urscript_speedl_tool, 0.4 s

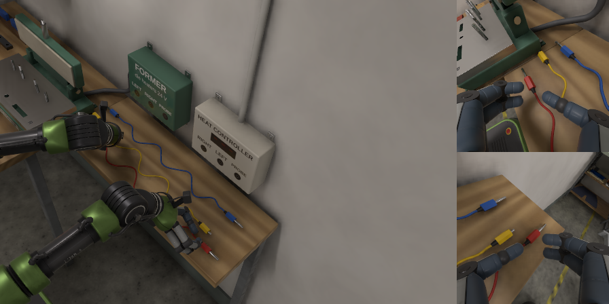R 39 926 502, 73 66 -20, 3 -32 -95, 26, tips 0 -22 130, 12 21 131, -12 21 131. L -269 923 817, -41 67 62, 91 32 25, 25, tips 0 22 130, 12 -21 131, -12 -21 131. Base. Camera 961, 9 76 64, 99 -12 0

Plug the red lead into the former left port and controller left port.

speedl(in_tool([0.013, 0.008, 0.045, -0.01, -0.01, 0.00]), a=5) # right
rq_move(201) # right
set_thumb([0.000, 0.000, 0.000]) # right
set_index([0.000, 0.000, 0.000]) # right
set_middle([0.000, 0.000, 0.000]) # right
speedl(in_tool([0.012, -0.005, 0.044, -0.01, -0.01, 0.00]), a=5) # left
rq_move(203) # left
set_thumb([0.000, 0.000, 0.000]) # left
set_index([0.000, 0.000, 0.000]) # left
set_middle([0.000, 0.000, 0.000]) # left
set_base([0.000, 0.000, 0.000])
